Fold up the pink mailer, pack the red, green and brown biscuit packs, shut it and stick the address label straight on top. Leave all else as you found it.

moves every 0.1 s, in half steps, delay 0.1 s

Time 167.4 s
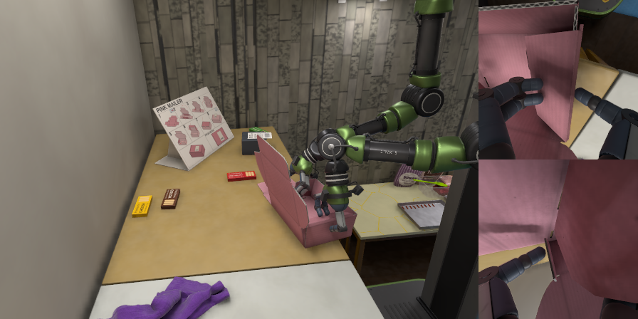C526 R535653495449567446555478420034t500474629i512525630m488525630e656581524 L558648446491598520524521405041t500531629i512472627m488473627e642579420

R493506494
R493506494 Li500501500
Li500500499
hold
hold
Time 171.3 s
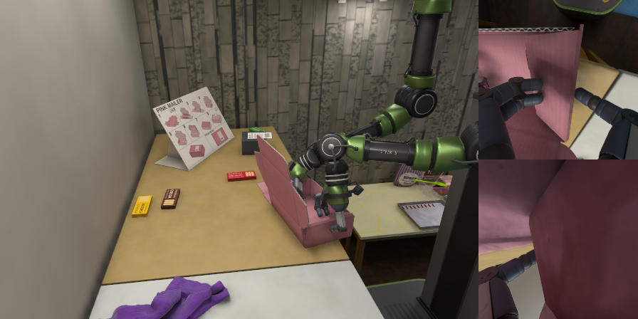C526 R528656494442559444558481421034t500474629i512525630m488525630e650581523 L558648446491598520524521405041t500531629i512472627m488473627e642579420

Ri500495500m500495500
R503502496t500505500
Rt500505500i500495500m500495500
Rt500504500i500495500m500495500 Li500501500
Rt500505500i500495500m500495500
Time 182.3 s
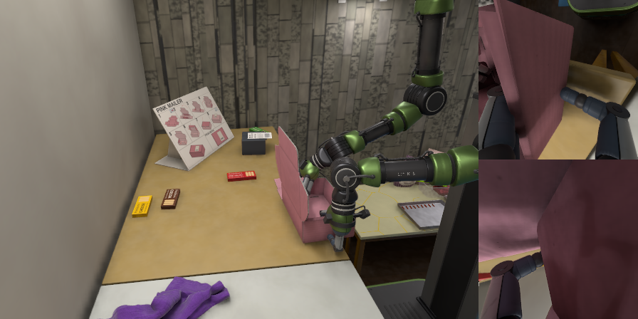C526 R540658499439567457539478411000t500492628i512506630m488506629e660580525 L559657444491587547510548413006t500511627i512488630m488488630e648581415

Lt500496499i500509493m500509492
Lt500499500i500501500m500501500
R504508499 L502498500500500502500t500502500i500498500m500498500
R504510499 L500494498492500500500t500503500i500497500m500497500
L500492498484498501500t500504500i500496499m500496499
R503510496 L500490498480498500500t500508501i500492499m500492499
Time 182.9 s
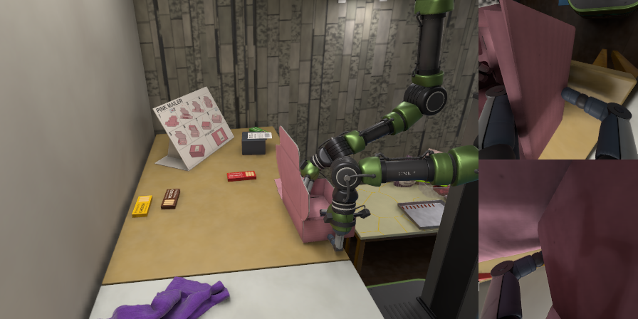C526 R540658499439566457539478411000t500492628i512506630m488506629e660580525 L559657444490587547510548413009t500513627i512486631m488486631e649581415

L500492498477498501500t500519502i500484499m500484499
L500490498475498501500t500524511i500472508m500472508
L498488498478504500500t500520515i500471513m500471513
L495482495480512498500i500477512m500480512
L493478493484520497500t500506507i500488508m500496507
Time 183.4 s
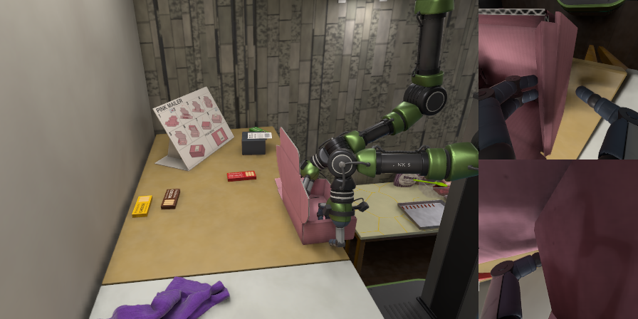C526 R540658499439566457539478411000t500492628i512506629m488507629e659580525 L559654443489594532511533406062t500538637i512458638m488459639e647580417

L491476492487524495500t500503503i500493505m500505503
L492474490487526495500t500502501i500506502m500507501
L492472490485526495500i500511499m500507500
L491472492485526495500i500511499m500506500
L491474492487526495500i500507499
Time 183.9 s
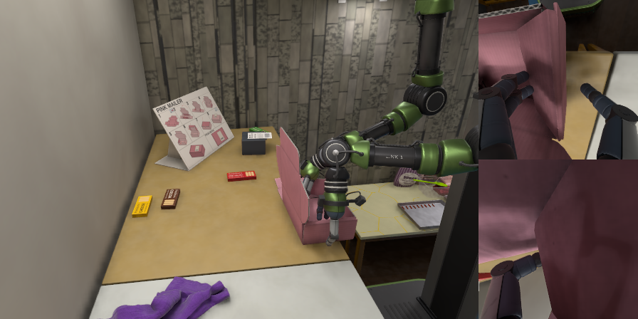C526 R540658499439566457539478411000t500492628i512506629m488507629e659580525 L557649442496597523496523403074t500544644i512450646m488455645e644580418

L494470491487524495500i500505500m500501500
L494462489491522496500m500499500
L497454485492516498500i500504500
L500450480
L506458469m500499500
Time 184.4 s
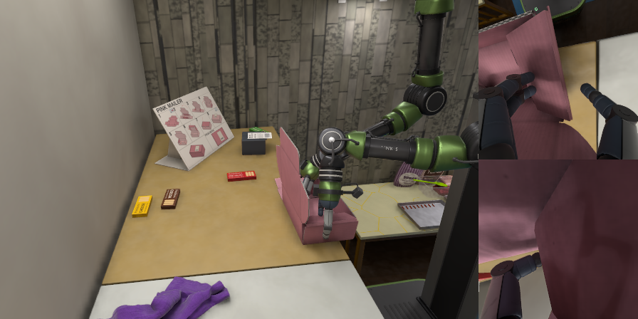C526 R540658499439566457539478411000t500492628i512506629m488507629e659580525 L555642440502599515481515403069t500544644i512457645m488458645e642579419

L509474457i500500499
L509488457i500499500
Li500498500
hold
hold
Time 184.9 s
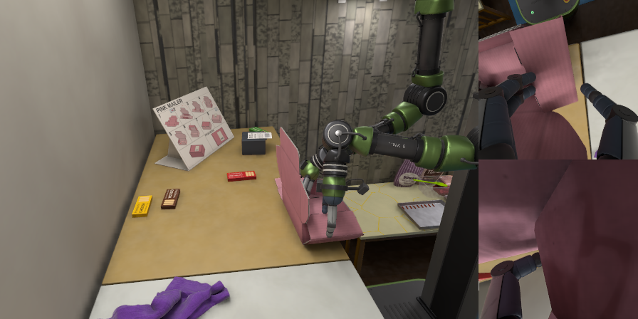C526 R540658499439566457539478411000t500492628i512506629m488507629e659580525 L556636434502599514479514403069t500544644i512458645m488457645e645580417

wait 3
L502504498
L501504496
hold
hold
L502502498
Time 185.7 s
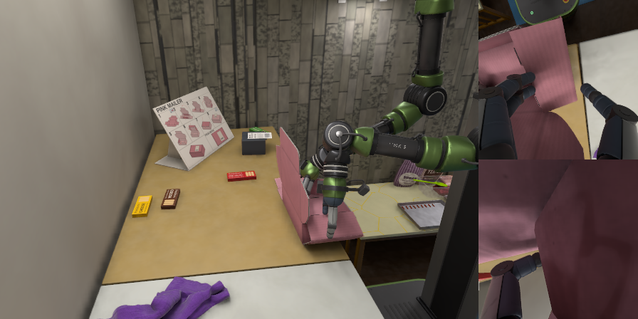C526 R540658499439566457539478411000t500492628i512506629m488507629e659580525 L556637433502599514479514403069t500544644i512457645m488457645e645580417

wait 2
L506506493513492498500t500492489i500508489m500509489
L511508486527484499500t500489490i500508493m500509493
L515512477541476500500t500489498i500508499m500508499
L520514473551472500500t500485500i500510502m500510502
L520522473557472501500t500482499i500514500m500514500
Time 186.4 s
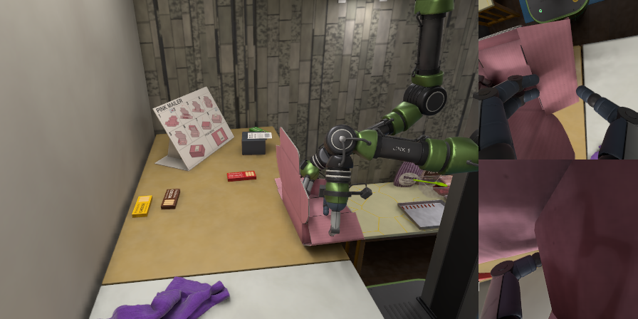C526 R540658499439566457539478411000t500492628i512506629m488507629e659580525 L557637432502598522484522404053t500535636i512465638m488465638e646580416

L519528477561474502500t500485496m500513498
L520538484562476505500t500491494i500509495m500510495
L518544491564478505500t500509494i500495493m500495493
L514544513564482507500t500516495i500491493m500488492
L505538534558486508500i500487493m500487491
